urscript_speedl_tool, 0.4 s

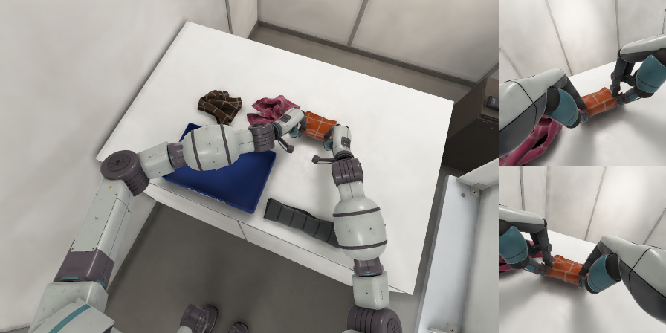R 258 987 488, -18 89 41, 43 -30 85, 0, tips 21 48 153, 25 69 155, 9 56 78. L 165 990 532, 43 90 10, -43 29 -85, 0, tips 22 -47 153, 25 -66 156, 9 -56 79. Base. Camera 1847, -4 93 36, 100 4 0

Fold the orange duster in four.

speedl(in_tool([-0.012, -0.047, 0.029, 0.08, -0.01, 0.02]), a=5) # right
rq_move(255) # right
set_thumb([0.000, 0.000, 0.000]) # right
set_index([0.000, 0.000, 0.000]) # right
set_middle([0.000, 0.000, 0.000]) # right
speedl(in_tool([-0.009, 0.047, 0.030, -0.08, 0.00, -0.01]), a=5) # left
rq_move(254) # left
set_thumb([0.000, 0.000, 0.000]) # left
set_index([0.000, 0.000, 0.000]) # left
set_middle([0.000, 0.000, 0.000]) # left
set_base([0.000, 0.000, 0.000])
